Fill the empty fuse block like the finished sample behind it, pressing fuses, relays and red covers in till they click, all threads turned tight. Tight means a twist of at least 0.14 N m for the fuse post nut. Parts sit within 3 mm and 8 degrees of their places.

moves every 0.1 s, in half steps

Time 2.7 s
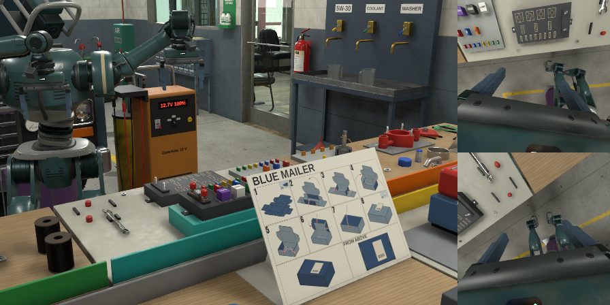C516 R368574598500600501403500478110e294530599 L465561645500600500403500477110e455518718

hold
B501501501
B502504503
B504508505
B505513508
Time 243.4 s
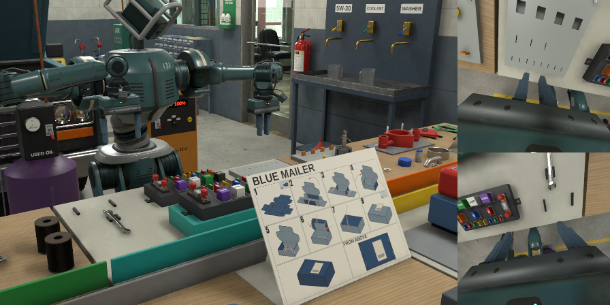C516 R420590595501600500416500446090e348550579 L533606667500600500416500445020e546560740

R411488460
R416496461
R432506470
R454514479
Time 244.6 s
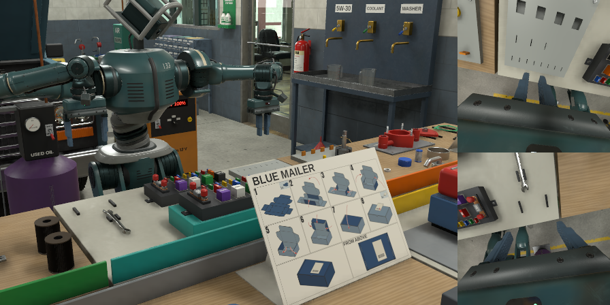C516 R399591586500600500416500446090e328554592 L533606667500600500416500445020e546560740

hold
hold
hold
hold
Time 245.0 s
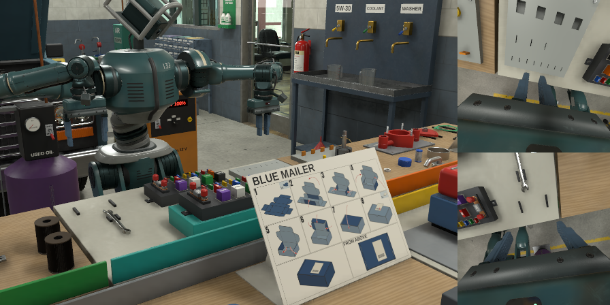C516 R399591586500600500416500446090e328554592 L533606667500600500416500445020e546560740

done
